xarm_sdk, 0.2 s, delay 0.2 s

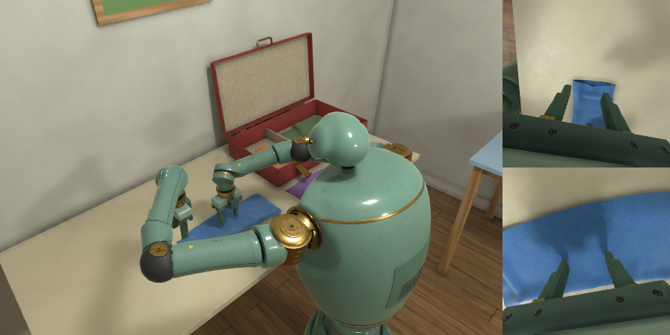R 523 109 40, 1 -1 -100, 0 -100 1, 59. L 464 348 180, 5 1 -100, 100 -4 5, 50. Base. Camera -373 741 1037, 63 -53 -57, -67 -74 -4
right.set_servo_cartesian([523.4, 109.2, 39.7, 179.2, -0.3, 0.2])
right.set_gripper_position(454)
left.set_servo_cartesian([464.4, 347.6, 179.8, 176.9, -0.6, 87.9])
left.set_gripper_position(383)
base.move(0.0, 0.0, 0.0)

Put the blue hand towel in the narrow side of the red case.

right.set_servo_cartesian([523.7, 109.6, 22.7, 179.3, -0.4, 0.2])
left.set_servo_cartesian([464.4, 347.6, 179.7, 176.8, -0.6, 87.8])
base.move(0.0, -0.1, 0.0)
